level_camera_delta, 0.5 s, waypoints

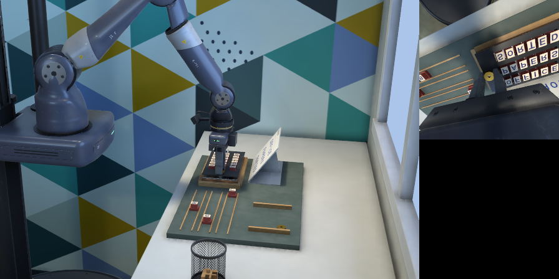R 42 718 1648, 0 100 0, 23 0 97, 21. Base. Camera 785, 1 36 93, 100 -2 0

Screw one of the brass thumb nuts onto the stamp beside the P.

R499502500500500500490 B500500500
